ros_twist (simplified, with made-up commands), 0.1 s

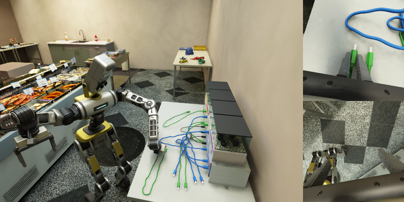R 350 -461 361, 0 0 -100, 0 -100 0, 110. L 475 215 16, -26 61 -75, 92 39 0, 14. Base. Camera 1105 -544 911, -61 65 -45, 74 68 -2

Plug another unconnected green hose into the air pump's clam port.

right_twist: {linear: {x: 0.000, y: 0.000, z: 0.000}, angular: {x: 0.00, y: 0.00, z: 0.00}}
right_gripper: {position: 0.110}
left_twist: {linear: {x: -0.015, y: -0.055, z: 0.096}, angular: {x: -0.04, y: -0.01, z: -0.22}}
left_gripper: {position: 0.000}
cmd_vel: {linear: {x: 0.000, y: 0.000}, angular: {z: 0.00}}
